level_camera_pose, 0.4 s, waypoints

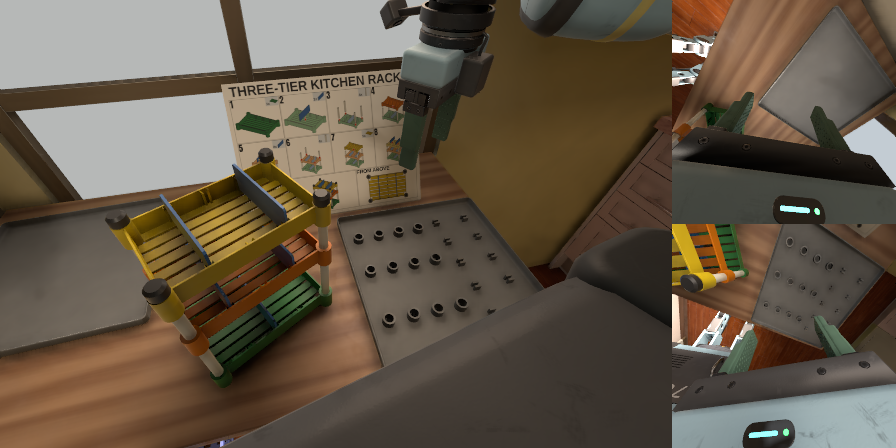R 119 215 361, 0 100 0, 64 0 77, 80. L -509 270 224, 0 100 0, -67 -1 74, 80. Base. Camera 545, 0 71 70, 100 0 0
R530554340500600500564500577080 L373568306500600500433499574080 B500500500

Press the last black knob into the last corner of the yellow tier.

done
